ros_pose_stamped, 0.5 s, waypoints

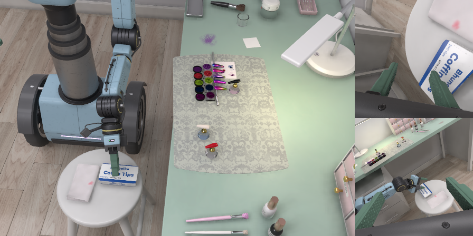R 385 -76 899, 29 89 -36, 92 -36 -15, 110. L 489 261 534, 70 14 -70, -68 -15 -71, 57. Camera 1069 474 1569, -62 -2 -79, -7 100 3
right_pose: {position: {x: 0.3849, y: -0.0757, z: 0.8990}, orientation: {x: -0.706, y: -0.429, z: -0.428, w: 0.367}}
right_gripper: {position: 0.1100}
left_pose: {position: {x: 0.4890, y: 0.2607, z: 0.5336}, orientation: {x: -0.717, y: 0.580, z: -0.247, w: 0.298}}
left_gripper: {position: 0.0570}

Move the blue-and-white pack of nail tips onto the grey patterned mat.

right_pose: {position: {x: 0.3850, y: -0.0758, z: 0.8978}, orientation: {x: -0.706, y: -0.428, z: -0.428, w: 0.367}}
left_pose: {position: {x: 0.4893, y: 0.2599, z: 0.5275}, orientation: {x: -0.717, y: 0.580, z: -0.246, w: 0.298}}
